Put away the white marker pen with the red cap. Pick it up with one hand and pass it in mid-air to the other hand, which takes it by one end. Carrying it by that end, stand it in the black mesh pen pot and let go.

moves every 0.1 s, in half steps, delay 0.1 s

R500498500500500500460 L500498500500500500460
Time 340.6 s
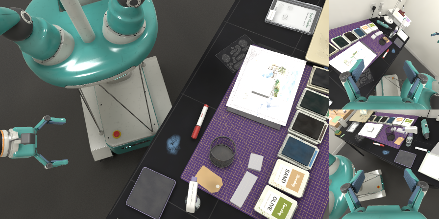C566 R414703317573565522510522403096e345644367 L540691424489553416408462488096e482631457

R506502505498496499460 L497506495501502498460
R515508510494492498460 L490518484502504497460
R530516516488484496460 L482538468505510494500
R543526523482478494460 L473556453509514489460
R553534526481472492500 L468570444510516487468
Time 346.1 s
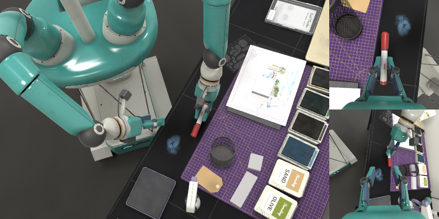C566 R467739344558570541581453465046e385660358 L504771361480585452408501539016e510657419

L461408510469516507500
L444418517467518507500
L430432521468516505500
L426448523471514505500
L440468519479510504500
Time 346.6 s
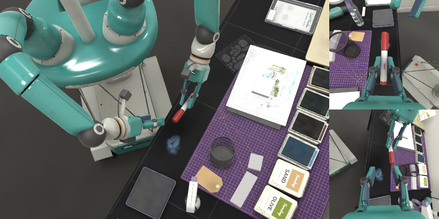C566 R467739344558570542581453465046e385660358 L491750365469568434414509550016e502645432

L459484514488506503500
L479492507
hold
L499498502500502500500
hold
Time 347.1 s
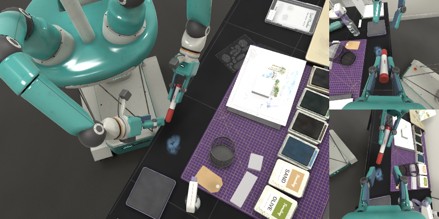C566 R467739344558570541581453465046e385660358 L483746368465562430416512553016e501643434

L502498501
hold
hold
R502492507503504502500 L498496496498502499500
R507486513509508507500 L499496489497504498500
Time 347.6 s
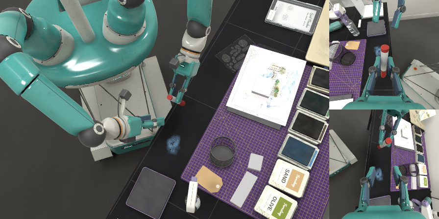C566 R467739344558570541581453465046e385660358 L484747368465562430416512553016e501643434

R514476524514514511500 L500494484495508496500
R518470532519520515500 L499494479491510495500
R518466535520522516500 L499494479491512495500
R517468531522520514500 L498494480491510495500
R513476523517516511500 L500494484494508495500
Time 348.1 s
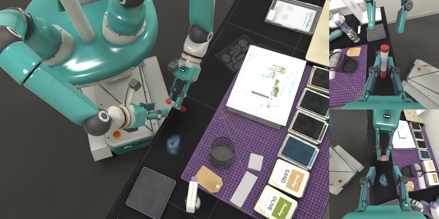C566 R471732351557570543578470446046e387657362 L483746362461559429422519559016e502645431

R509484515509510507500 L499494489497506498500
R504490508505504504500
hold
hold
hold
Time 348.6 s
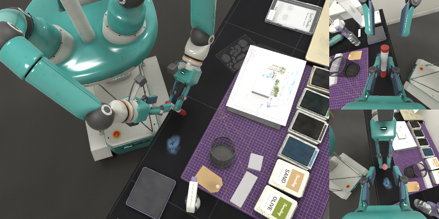C566 R473729354556570545576478439046e388655364 L483745360459558429424521561016e502645430

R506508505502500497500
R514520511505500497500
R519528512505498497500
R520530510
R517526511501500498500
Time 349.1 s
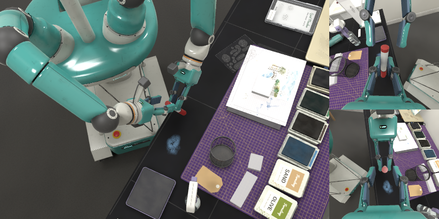C566 R476734356557567547576478439046e390658363 L483745360459558429424521561016e502645430

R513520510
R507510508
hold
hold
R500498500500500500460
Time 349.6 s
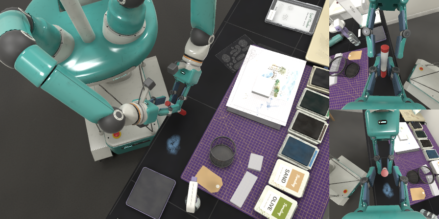C566 R478738357557567547576478439046e394661363 L483745360459558429424521561016e502645430

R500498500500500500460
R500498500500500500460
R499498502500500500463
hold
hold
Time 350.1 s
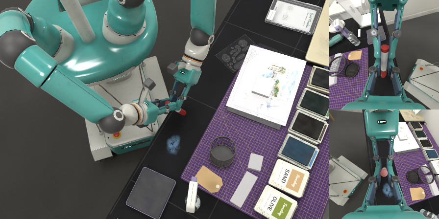C566 R479738357558567547576478438016e394661362 L483745360459558430424521561016e502645430

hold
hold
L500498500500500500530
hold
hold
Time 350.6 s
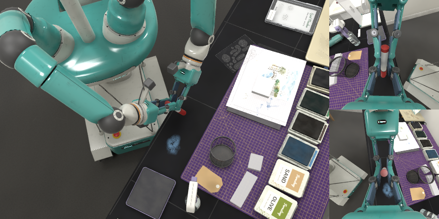C566 R479738357558567547576478438015e393661362 L483745360459558430424521562016e502645430

hold
hold
hold
hold
hold
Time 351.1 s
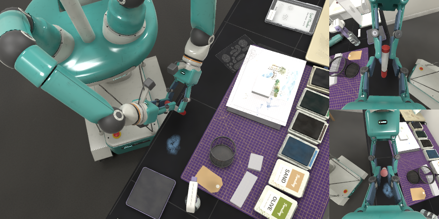C566 R478738357557567548576479439015e394661362 L483745360459558430424521561046e502645430

L504492508
L512482520
R502492497500502500500 L527470534
R505484491502508501500 L547460544499496502500
R509470479503516505500 L566474526498492506500
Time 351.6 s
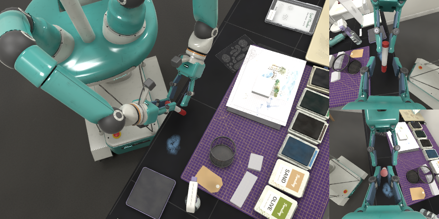C566 R479738357558567547575479438015e394661362 L487741365460558429424521561046e501643434

R515458468504522508500 L578506488499490512500
R519450459504526511500 L584534454500488516540
R520446455504530511500 L581546442500486516540
R520440455504532511500 L577546438499486514540
R520438455504534511500 L575544440499486514540
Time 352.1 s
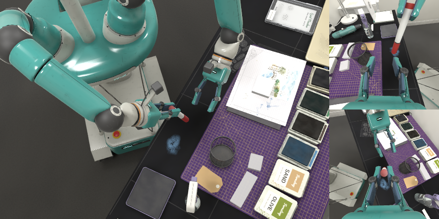C566 R483726347562570536560487421015e393658364 L508747358461553425416512553048e509651432

R520442455505532514500 L574544441499486514540
R520442455506532512500 L570542443500486513533
R519444456506532512500 L558534452500486510500
R518448461504530511500 L540522465499490507500
R515458468504524508500 L522512482
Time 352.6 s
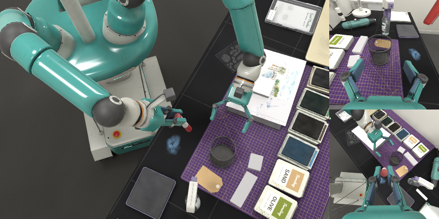C566 R488711334561576521535497406015e395658366 L526758343463549421410501543096e520670422

R510470477502516504500 L508504493
R504480488500510503500 L501498498
R501490496 L500496500500498500500
hold
hold
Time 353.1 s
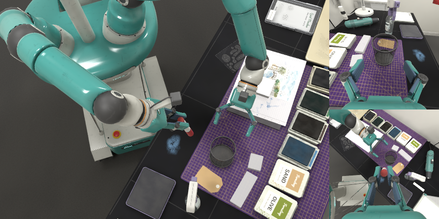C566 R490705330561578515524500403015e399661367 L528759342464548420409500541096e521673420

hold
L493502487
L485508470
L479514456
L478516447
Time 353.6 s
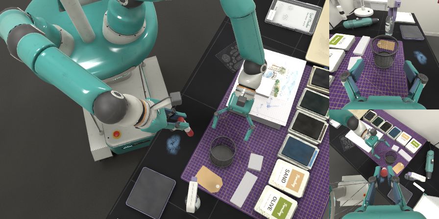C566 R490705330561578515524500403015e399661367 L526761337464548420409500541096e520674418

L474516446
L475514450
L481512460
L486508469
L492504484
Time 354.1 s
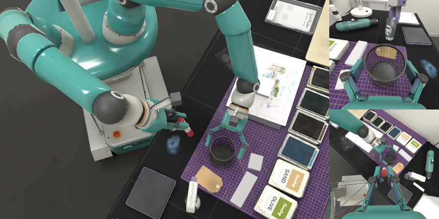C566 R490705330561578515524500403015e399661367 L520765324464548420409500541096e518680408

hold
hold
hold
hold
L499496502500500500472
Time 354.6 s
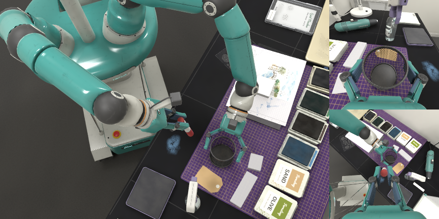C566 R490705330561578515524500403015e399661367 L520766323464548420409500541096e518681407

hold
hold
hold
hold
hold
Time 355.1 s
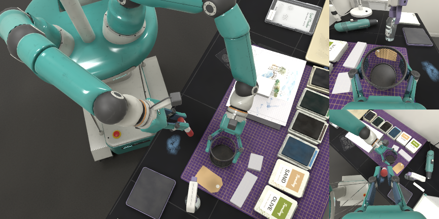C566 R490705330561578515524500403015e399661367 L519766323464548420409500541079e518680407

L500496500
L500484500
L498468503497502500500
L485450506497506500500
L469440511500512500500
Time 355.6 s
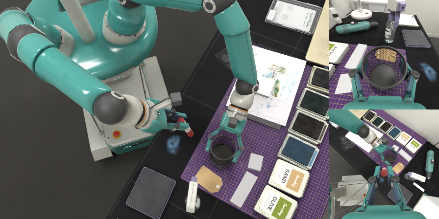C566 R490705330561578515524500403015e399661367 L519762323463547420409500542078e517678408

L441452517500522500500
L419472523500530500500
L419488523500530500500
L430492518500526500500
L448494515500520500500
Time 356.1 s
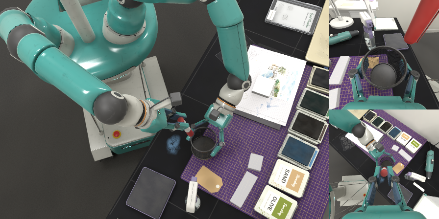C566 R490705330561578515524500403015e399661367 L502754328447548430420501560078e513669409

L467494510500514500500
L485496506
hold
hold
hold
hold
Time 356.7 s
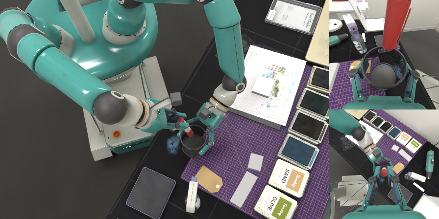C566 R490705330561578515524500403015e399661367 L496753329441548434426501567078e512668408

R500512503
R500528503
R500548503
R499562502
R499572502
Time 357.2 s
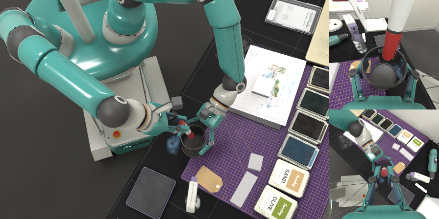C566 R491714330561578515525500403015e399662366 L496753329442548434426501567078e512668408

R499574502
R499568502
R499558502
R499542502
R499528502
